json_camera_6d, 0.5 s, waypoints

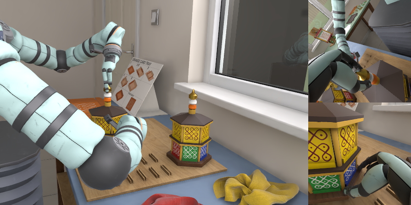R -113 153 936, -56 60 57, 58 -20 79, 33, tips 17 8 105, 14 71 105, 5 36 61. L -159 -48 927, -4 97 25, -9 -26 96, 17, tips 13 -19 104, 13 -58 106, 5 -38 52. Base. Camera 415, 3 -97 -25
{"right": {"position": [-0.113, 0.153, 0.936], "rotation": [-0.584, -0.775, 0.241, 0.585, -0.196, 0.787], "gripper": 0.033, "thumb": [0.017, 0.008, 0.105], "index": [0.014, 0.071, 0.105], "middle": [0.005, 0.036, 0.061]}, "left": {"position": [-0.159, -0.048, 0.927], "rotation": [-0.995, -0.018, -0.097, -0.089, -0.255, 0.963], "gripper": 0.017, "thumb": [0.013, -0.019, 0.104], "index": [0.013, -0.058, 0.106], "middle": [0.005, -0.038, 0.052]}, "base": [0.000, 0.000, 0.000]}

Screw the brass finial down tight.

{"right": {"position": [-0.113, 0.158, 0.937], "rotation": [-0.585, -0.772, 0.249, 0.584, -0.188, 0.789], "gripper": 0.035, "thumb": [0.013, 0.008, 0.105], "index": [0.012, 0.071, 0.105], "middle": [0.005, 0.036, 0.061]}, "left": {"position": [-0.158, -0.048, 0.928], "rotation": [-0.394, 0.208, -0.895, -0.918, -0.138, 0.372], "gripper": 0.024, "thumb": [0.013, -0.014, 0.104], "index": [0.012, -0.064, 0.105], "middle": [0.005, -0.037, 0.061]}, "base": [0.000, 0.000, 0.000]}
